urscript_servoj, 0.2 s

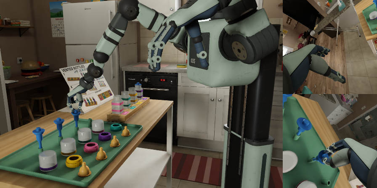R joints 121 -7 -17 99 -4 12 24, 573 -290 127, 0 0 -100, 94 -35 0, 10, tips 13 26 104, 20 48 106, 5 49 105, -8 34 54. L joints 153 -8 -77 119 -69 -18 -22, 387 409 394, 0 0 -100, -100 0 0, 81, tips 13 10 103, 18 -89 104, 3 -90 105, -11 -90 102. Torso joints 792. Base. Camera 571 820 442, -26 -94 -23, -96 27 -1
servoj([2.1115, -0.1277, -0.2995, 1.7335, -0.0760, 0.2099, 0.4178]) # right
rq_move(223) # right
set_thumb([0.013, 0.026, 0.104]) # right
set_index([0.020, 0.048, 0.106]) # right
set_middle([0.005, 0.049, 0.105]) # right
set_ring([-0.008, 0.034, 0.054]) # right
servoj([2.6701, -0.1334, -1.3405, 2.0785, -1.2057, -0.3115, -0.3788]) # left
rq_move(0) # left
set_thumb([0.013, 0.010, 0.103]) # left
set_index([0.018, -0.089, 0.104]) # left
set_middle([0.003, -0.090, 0.105]) # left
set_ring([-0.011, -0.090, 0.102]) # left
set_torso([0.792])
set_base([0.000, 0.000, 0.0000])

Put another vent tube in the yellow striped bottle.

servoj([2.1681, -0.1330, -0.3047, 1.7619, -0.0882, 0.1828, 0.4061]) # right
rq_move(255) # right
set_thumb([0.014, 0.038, 0.101]) # right
set_index([0.019, 0.042, 0.103]) # right
set_middle([0.005, 0.042, 0.102]) # right
set_ring([-0.008, 0.034, 0.052]) # right
servoj([2.6710, -0.1330, -1.3419, 2.0799, -1.2061, -0.3120, -0.3809]) # left
set_base([0.000, 0.000, -0.0003])
